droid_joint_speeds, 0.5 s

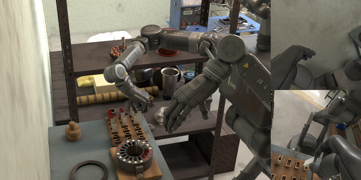R joints 87 50 -97 92 117 -99 -117, 371 -264 135, 1 -6 -100, -94 34 -3, 4, tips 15 33 124, 16 61 125, 6 44 67, -10 40 59, -21 39 54. L joints 105 55 -63 113 81 -103 54, 423 239 432, 0 0 -100, -100 0 0, 96, tips 15 12 123, 21 -106 124, 4 -106 125, -13 -107 122, -28 -104 102. Torso joints 350. Camera 806 901 964, -29 -81 -50, -94 34 0

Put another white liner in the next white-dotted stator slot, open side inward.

[0.08, -0.26, -0.05, -0.28, 0.17, 0.66, 1.69, 1.00, 0.000, 0.000, 0.000, 0.000, 0.000, 0.000, 0.000, 0.002, -0.007, -0.001, 0.002, -0.002, 0.000, 0.001, -0.002, 0.01, 0.00, 0.00, 0.00, 0.01, -0.01, 0.00, 0.00, 0.000, 0.000, 0.000, 0.000, 0.000, 0.000, 0.000, 0.000, 0.000, 0.000, 0.000, 0.000, 0.000, 0.000, 0.000, -0.003]
